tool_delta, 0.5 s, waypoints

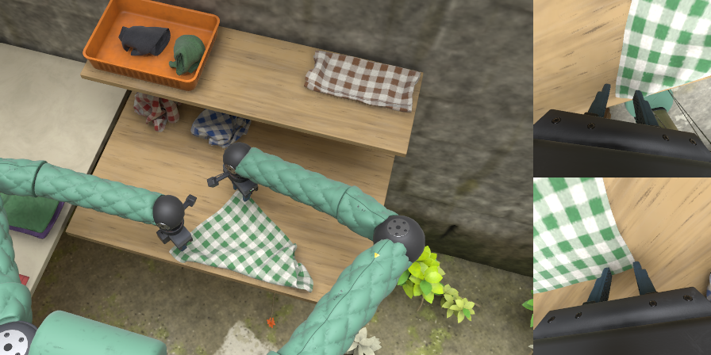R -67 1668 824, 0 100 1, -61 0 79, 39. L -247 1654 659, 0 100 2, 66 1 -75, 41. Base. Camera 1705, 0 89 46, 100 -1 0

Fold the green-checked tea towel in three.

R498519507500500493500 L504501503498499494500 B500500500
